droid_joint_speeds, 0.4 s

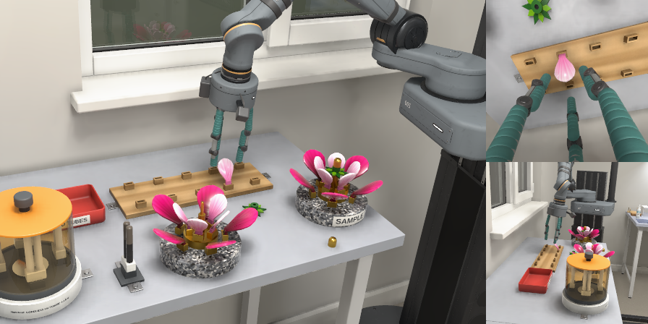R joints 50 -63 48 87 -25 54 55, 589 -62 87, 4 -13 -99, 75 65 -6, 59. Torso joints 821. Base. Camera 950 1155 746, -28 -84 -47, -96 28 7

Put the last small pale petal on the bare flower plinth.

[0.02, 0.00, 0.08, 0.01, 0.04, -0.11, 0.01, 0.54, 0.000, 0.000, 0.000, 0.000]
